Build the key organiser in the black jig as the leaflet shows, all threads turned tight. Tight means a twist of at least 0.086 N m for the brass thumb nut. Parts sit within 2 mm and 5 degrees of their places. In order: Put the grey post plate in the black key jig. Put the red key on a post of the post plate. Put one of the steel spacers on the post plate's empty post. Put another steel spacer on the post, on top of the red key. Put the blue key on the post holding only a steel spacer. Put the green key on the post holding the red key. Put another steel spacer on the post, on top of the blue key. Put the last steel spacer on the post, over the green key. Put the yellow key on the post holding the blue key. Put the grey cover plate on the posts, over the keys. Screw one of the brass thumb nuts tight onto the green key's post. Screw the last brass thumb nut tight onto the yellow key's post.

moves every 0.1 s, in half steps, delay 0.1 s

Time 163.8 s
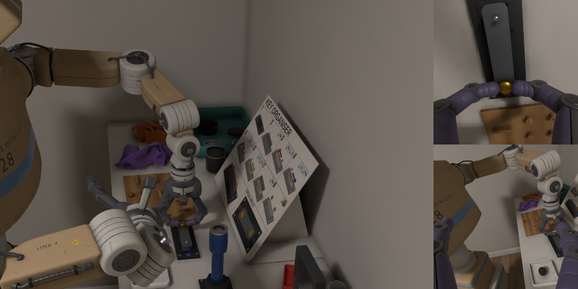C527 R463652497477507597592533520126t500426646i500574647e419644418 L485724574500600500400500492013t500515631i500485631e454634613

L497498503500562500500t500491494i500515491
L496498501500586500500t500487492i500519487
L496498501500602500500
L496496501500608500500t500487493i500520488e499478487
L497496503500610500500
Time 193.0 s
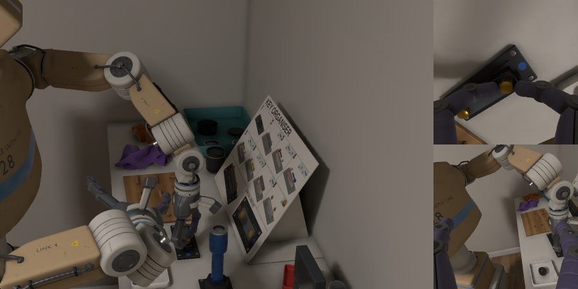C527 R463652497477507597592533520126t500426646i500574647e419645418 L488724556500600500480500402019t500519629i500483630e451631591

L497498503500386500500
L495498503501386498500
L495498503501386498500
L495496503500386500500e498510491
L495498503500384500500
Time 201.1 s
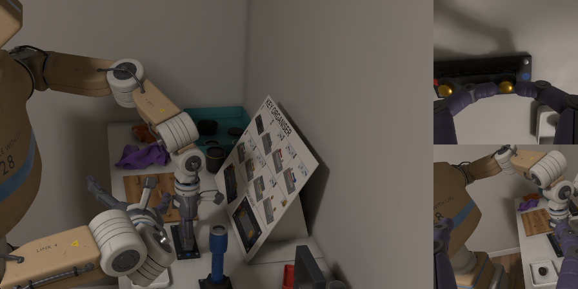C527 R463652497477507597592533520126t500426646i500574647e419645418 L488724556500600499536500407020t500519630i500482630e451635592

L495498503502384501500e495510488
L495498503502384501500e495500488
L495496503501384498500
L495496503501384498500e498502493
L495498503500386500500e497496489
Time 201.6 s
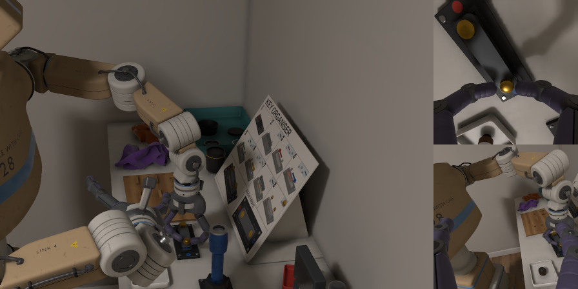C527 R463652497477507597592533520126t500426646i500574647e419645418 L488724556500600500599500488020t500519630i500482630e451636591

L496496501500386500500
L495498503500384500500e498504493
L497498503501384498500
L497496503501384498500e498502493
L495498503498384499500e499500498
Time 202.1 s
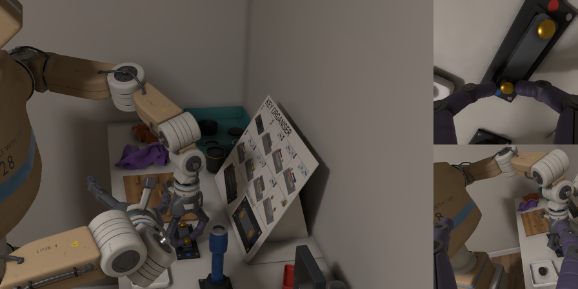C527 R463652497477507597592533520126t500426646i500574647e419645418 L488724556500600500557500582020t500519630i500482630e451636591

L495498503498384499500e499500496
L497498503500384500500e495504488
L497498503500384500500e497504489
L497496503500386500500e496500493
L496496505501386498500
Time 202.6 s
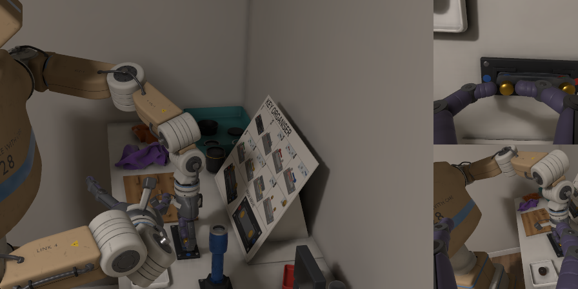C527 R463652497477507597592533520126t500426646i500574647e419645418 L489724556500600500454500589020t500519630i500482630e451636591

L495496503501384498500e498504491
L495498503500386500500e496500491
L495498503498388499500
L496498505498400499500
L496496505500420500500
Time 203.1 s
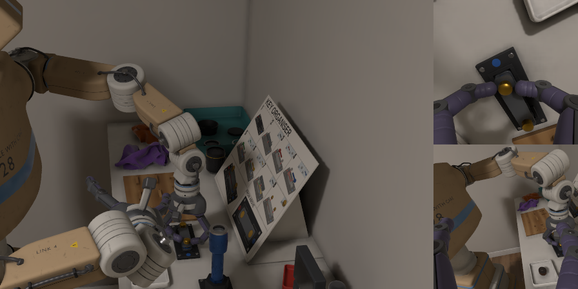C527 R463652497477507597592533520126t500426646i500574647e419646418 L489724556500600500400500506020t500519630i500482630e451638591

L495498505500454500500
L495498503
hold
hold
L495496503500502500500t500494500i500505500
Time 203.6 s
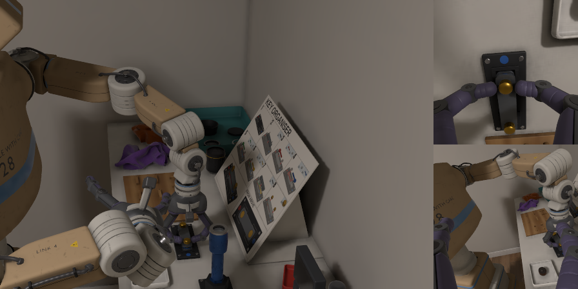C527 R463652497477507597592533520126t500426646i500574647e419646418 L489724556500600500401500486020t500519630i500482630e451639591

L497496503500504500500
L497498503500506500500i500505500
L495498503500510500500t500501500i500501500
L495498503500534500500t500499498i500504498e496490493
L497498503500564500500t500496497i500508496
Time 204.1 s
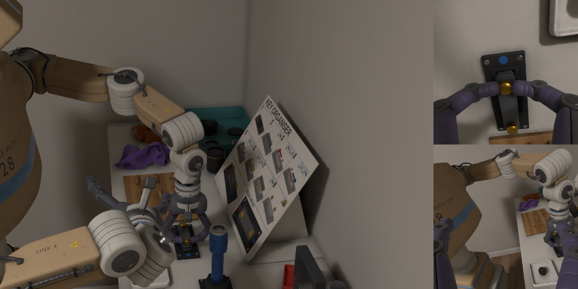C527 R463652497477507597592533520126t500426646i500574647e419645418 L489724556500600500400500499013t500515630i500486631e451638590

L495496503500590500500t500494496i500510494
L495498505500606500500i500508495
L496498505500614500500t500494497i500509496
L496498505498614499500
L495498503498614499500
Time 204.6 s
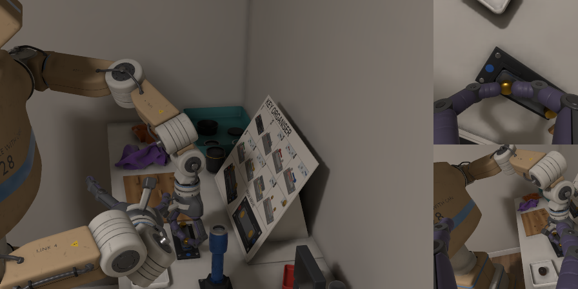C527 R463652497477507597592533520126t500426646i500574647e419645418 L489724556500600500442500582010t500514629i500488630e451633591

L495498503500616500500
L497498503502612501500e495498488
L497498503499614502500e496504493
L495498503499616502500e497506495
L497498503500616500500e497506495
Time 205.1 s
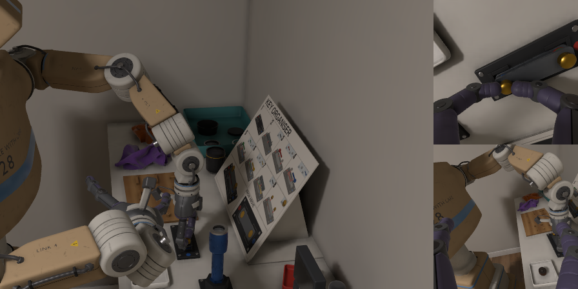C527 R463652497477507597592533520126t500426646i500574647e419645418 L488724556500600500546500589010t500514629i500488630e451630591

L497498503500614500500e500506494
L495498503500616500500e499506496
L495498503500616500500
L495498503500618500500e497502495
L495498503500614500500e499510496
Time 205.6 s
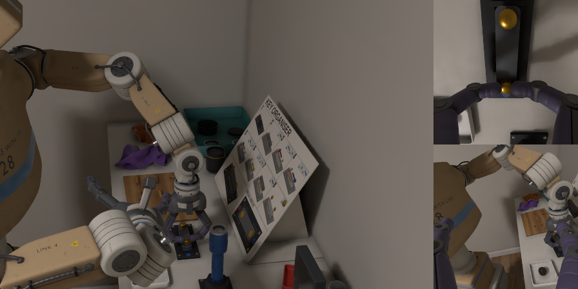C527 R463652497477507597592533520126t500426646i500574647e419645418 L488724556500600500600500502010t500514629i500488630e451630591

L497500503499616502500e496510491
L497500503499614502500e494508490
L497498503500616500500e496504493
L495498503500616500500e496506493
L495498503500616500500e496504493
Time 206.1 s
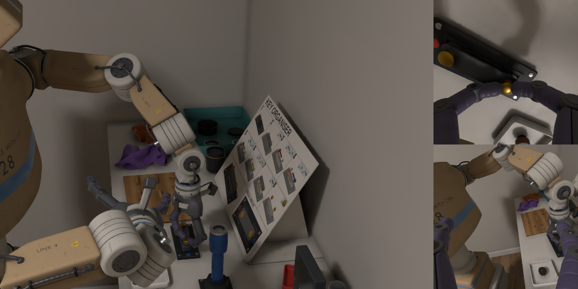C527 R463652497477507597592533520126t500426646i500574647e419645418 L489724556499600500549500413010t500514629i500488630e451630590

L497500503500616500500e498508493
L496500505500616500500e497510495
L495498505500616500500
L497500503500612500500
L497500503500598500500
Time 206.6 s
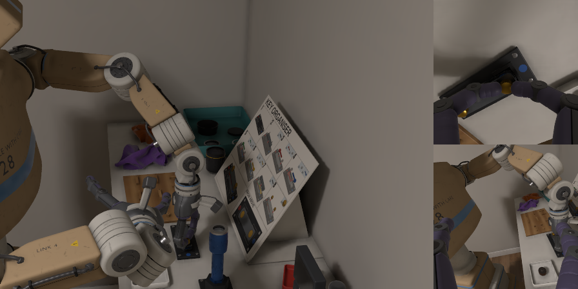C527 R463652497477507597592533520126t500426646i500574647e419645418 L489724556500600501446501416010t500514629i500488630e450629590

L495498503500576500500
L495498505499546502500e501506496
Lt500494498i500510495
hold
hold
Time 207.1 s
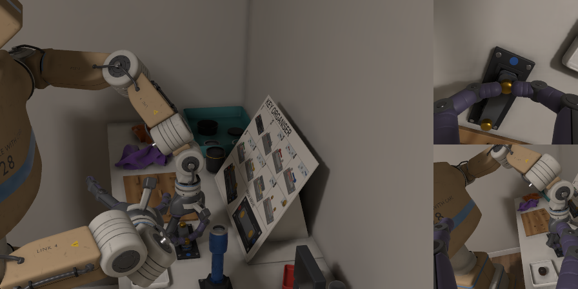C527 R463652497477507597592533520126t500426646i500574647e419645418 L489724556499600500419500441010t500514629i500488630e450628589

L497496503500500500500
hold
Lt500495498i500508496
Lt500497499i500505498
hold
hold
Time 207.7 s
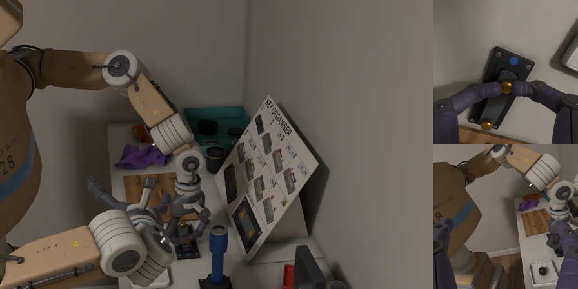C527 R463652497477507597592533520126t500426646i500574647e419645418 L489723556499600501419500442010t500514630i500488630e450628589

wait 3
L497500503500498500500t500499499i500502499
L496502505501490498500t500501500i500499500
L496502505499466498500t500502500i500498500
L495500503498438499500t500504500i500495500
L495500503500412500500t500504500
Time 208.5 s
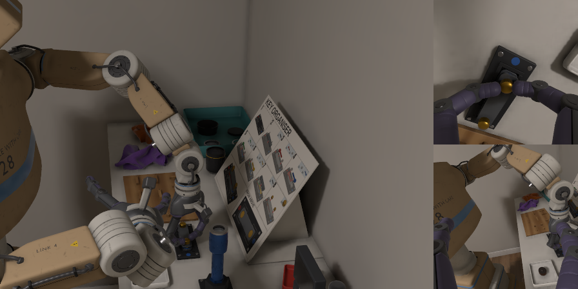C527 R463652497477507597592533520126t500426646i500574647e419645418 L489724556500600500431500428013t500516630i500486630e450629590

L497498503500396500500
L495496503500388500500t500501500i500498500
L495496503501388498500
L495498503501388498500
L495498503500388500500
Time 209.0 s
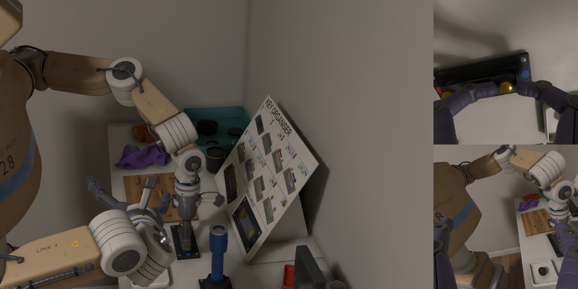C527 R463652497477507597592533520126t500426646i500574647e419645418 L489724556500600500522500403021t500519630i500482630e451635591

L495498503500388500500e496512491
L495498503500390500500
L495496503500388500500e498502493
L495498503500386500500
L495496503501388498500e499502496
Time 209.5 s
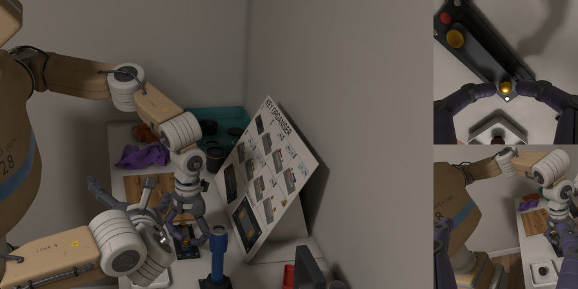C527 R463652497477507597592533520126t500426646i500574647e419645418 L489724556499600500596500471021t500519630i500482630e451637591

L495498503500388500500e497498495
L497498503500388500500
L498496501500388500500e496502491
L493498502500388500500
L495496503501386498500e498502493
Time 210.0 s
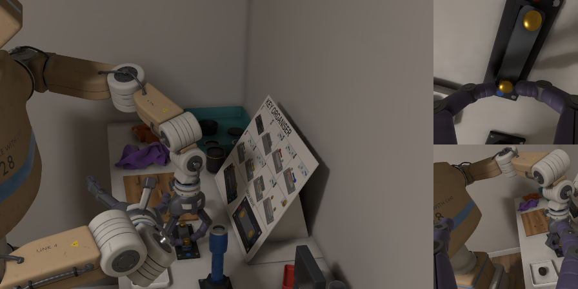C527 R463652497477507597592533520126t500426646i500574647e419646418 L489724556500600500572500569021t500519630i500482630e451637591

L497496503501388498500e496498491
L497498503500388500500e497500489
L495498503498388499500e499504496
L495496503498390499500e499502498
L496498505500388500500e494504490
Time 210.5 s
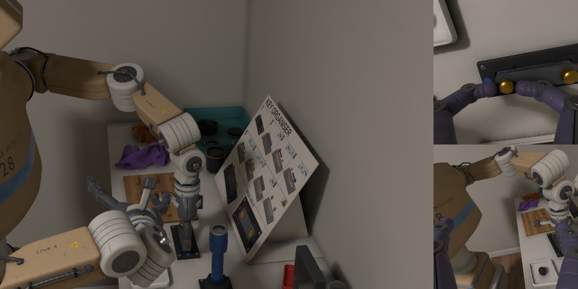C527 R463652497477507597592533520126t500426646i500574647e419645418 L489724556500600500476500597021t500519630i500482630e451636591

L497498503500386500500e497502487
L497498503501386498500e498502491
L495496505501390498500
L495498505500404500500e496506491
L496498505500422500500
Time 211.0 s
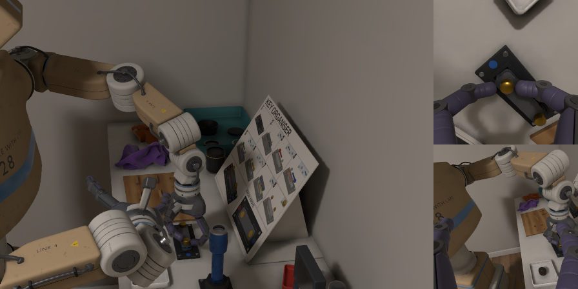C527 R463652497477507597592533520126t500426646i500574647e419645418 L489724556500600500404500529021t500519630i500482630e451637590

L495496503500456500500
L495498503498486499500
hold
L495498505500500500500
hold
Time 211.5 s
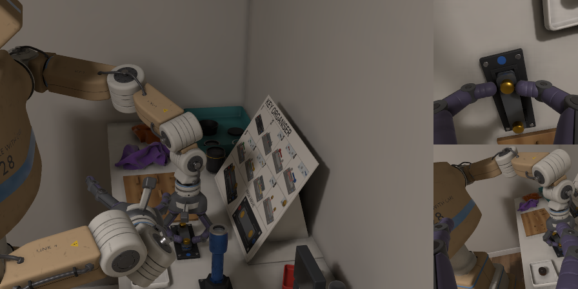C527 R463652497477507597592533520126t500426646i500574647e419645418 L489724556500600500400500501021t500519630i500482630e451637590

L495496503
Lt500494500i500505500
L495496503500502500500
L495498503500504500500
L495498503500506500500t500502500i500500501
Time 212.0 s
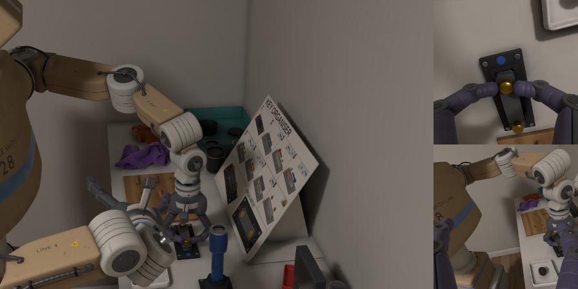C527 R463652497477507597592533520126t500426646i500574647e419645418 L489724556500600500400500502013t500515630i500485631e450637590

L495498505498510499500t500497497i500508496
L495498505498532499500t500491494i500515491
L495498503500560500500t500487492i500520487
L495498503500586500500i500518489
L495498503500602500500t500488493i500519488
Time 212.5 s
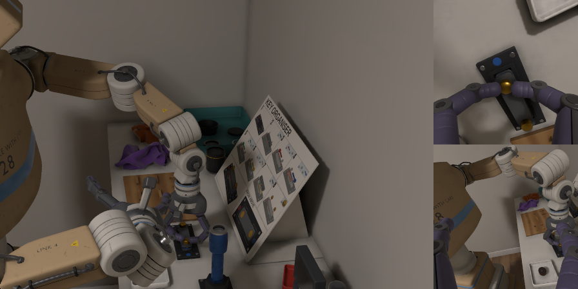C527 R463652497477507597592533520126t500426646i500574647e419645418 L489724556500600500406500535010t500514628i500487629e451635591

L495498503500606500500e498478493
L495498503500608500500i500520488
L495498503500610500500
L495498503500610500500e499500496
L495498503500608500500
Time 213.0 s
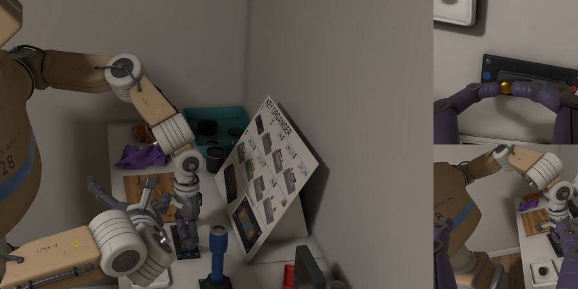C527 R463652497477507597592533520126t500426646i500574647e419645418 L488724556500600500480500598010t500514629i500487630e451630591

L495498503499610502500e498508493
L495498503499610502500e500508492
L495498503500610500500e497508495
L495498503500608500500e498506493
L495498503500608500500e500506494
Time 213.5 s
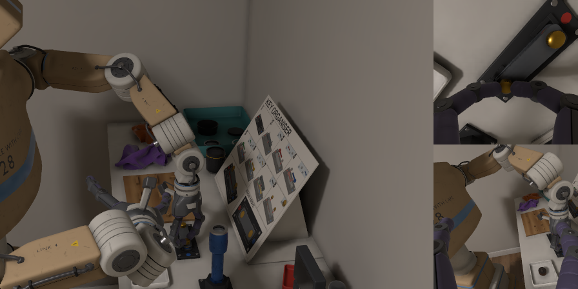C527 R463652497477507597592533520126t500426646i500574647e419645418 L488724556500600500574500568009t500514629i500488630e451630591

L495498503500610500500
L495498505500610500500e499504496
L495498505500608500500e499512498
L495500503500606500500
L495500503500598500500e496504493
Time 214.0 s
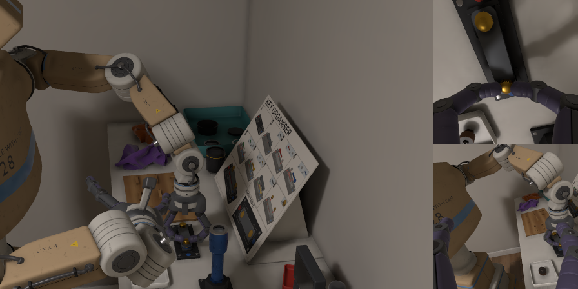C527 R463652497477507597592533520126t500426646i500574647e419645418 L488724556500600500596500473009t500514629i500488630e451630591

L495498503500588500500
L495498503499578502500e498510493
L495498503500568500500
L495500503500564500500e498506493
L495500503500566500500e498510493
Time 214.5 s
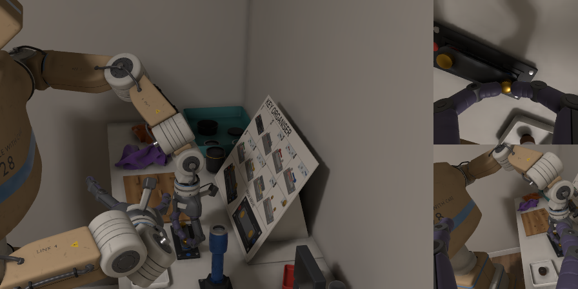C527 R463652497477507597592533520126t500426646i500574647e419645418 L488724556500600500551500414009t500514629i500488630e451630590

L495500503500564500500
L497500503500564500500e498506493
L495498503500564500500
L495498505499560502500e499508496
L495500503499546502500
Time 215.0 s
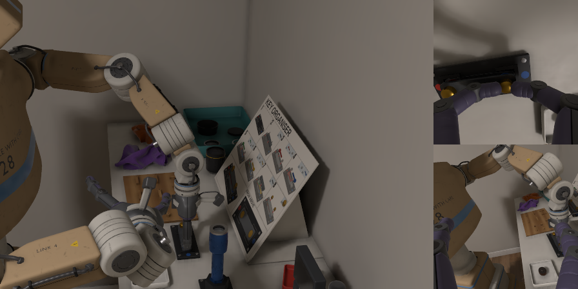C527 R463652497477507597592533520126t500426646i500574647e419645418 L488724556500600501494501400010t500514629i500488630e450630590

L497500503498530499500
L495498503498524499500
L495498503500522500500e498512493
L495500503500522500500
L497500503500522500500
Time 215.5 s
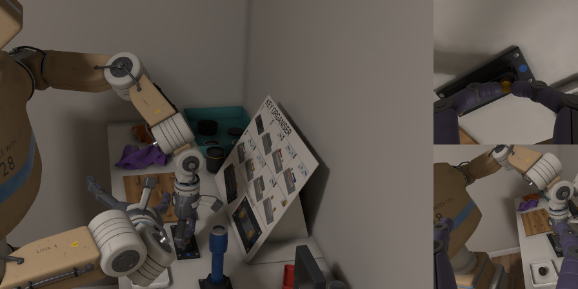C527 R463652497477507597592533520126t500426646i500574647e419645418 L488724556500600500467500406010t500514629i500487630e451631591

L497500503500520500500
L497500503500522500500
L495500503500522500500
L495500503501522498500
L497500503500522500500
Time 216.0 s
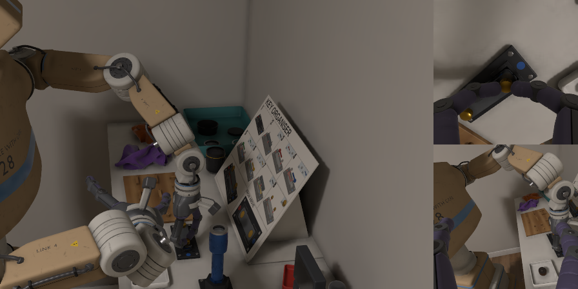C527 R463652497477507597592533520126t500426646i500574647e419645418 L488724556500600501449500414010t500514629i500487630e450629590

L497500503500522500500
L497500503498518499500
L497500503498516499500
L497500503500514500500
L495500503501514498500
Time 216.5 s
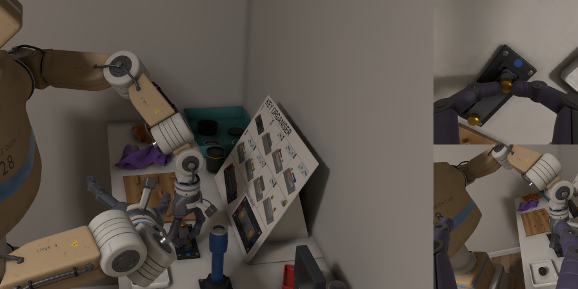C527 R463652497477507597592533520126t500426646i500574647e419645418 L489724556500600500435500424010t500514629i500487630e450629590

L495500503501516498500
L497500503500514500500
hold
L497500503500502500500
L498500501500502500500
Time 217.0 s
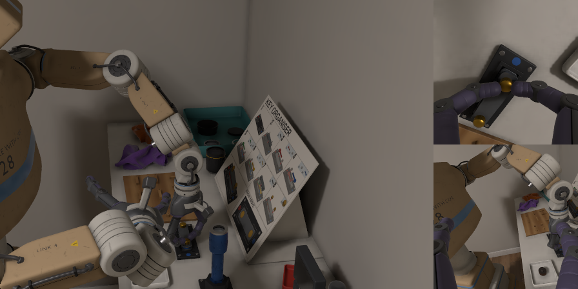C527 R463652497477507597592533520126t500426646i500574647e419645418 L488724556500600500428500430010t500514629i500487630e450628590

hold
hold
L497498503
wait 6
Lt500487493i500520486
Lt500488493
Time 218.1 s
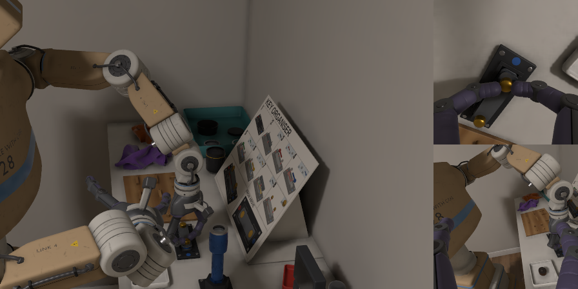C527 R463652497477507597592533520126t500426646i500574647e419645418 L488724556500600500428500431010t500514629i500487631e450628590

Lt500494497i500510494
Lt500501500i500501500
Lt500503500i500498500
L498500501t500505500i500495500
Lt500512502i500487500
Lt500519504i500478503
Lt500515503i500483503
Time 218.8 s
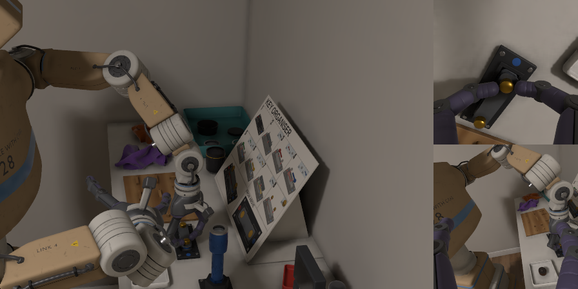C527 R463652497477507597592533520126t500426646i500574647e419645418 L489724556500600500428500431027t500523631i500479631e450628590

hold
hold
hold
hold
hold
L495490503
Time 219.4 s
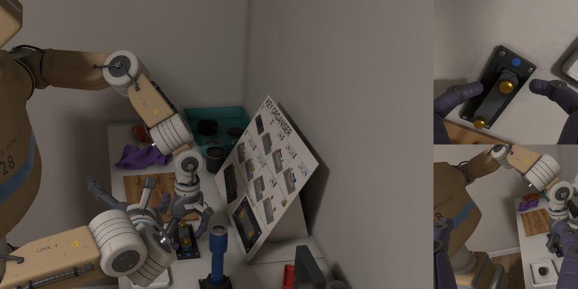C527 R463652497477507597592533520126t500426646i500574647e419645418 L489724556500600500428500431053t500535633i500466634e450628590

L495482503
L492466512498496493500
L487448525497490482500
L476434543493482471500
L465428561489474464500
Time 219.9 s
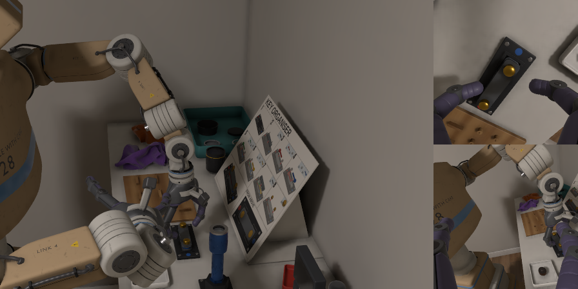C527 R463652497477507597592533520126t500426646i500574647e419645418 L486714561513599498434507426053t500535633i500466634e451617603

L459434576485468463500
L454448585482464466500
L451466588482462476500
L451484588482462489500
L456496583486466498500
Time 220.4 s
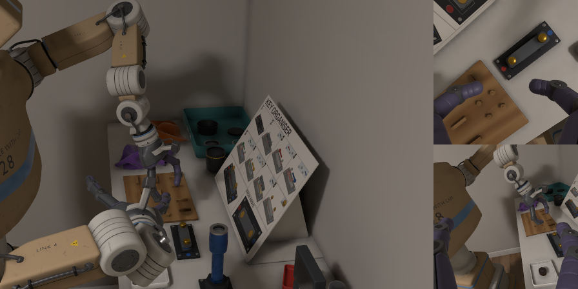C527 R463652497477507597592533520126t500426646i500574647e419645418 L476701583540591492465508407053t500535633i500466634e446607633

L461498574487470501500e473498567
L470498556491476502500
L480498536495484503500
L489500518497492503500
hold
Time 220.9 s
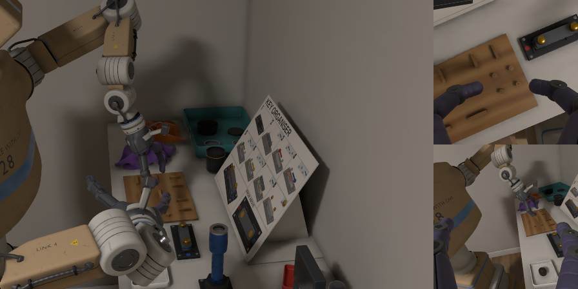C527 R463652497477507597592533520126t500426646i500574647e419645418 L469701596541591492483499401053t500535633i500466634e440607645

L498498501
hold
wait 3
L502498501
hold
hold
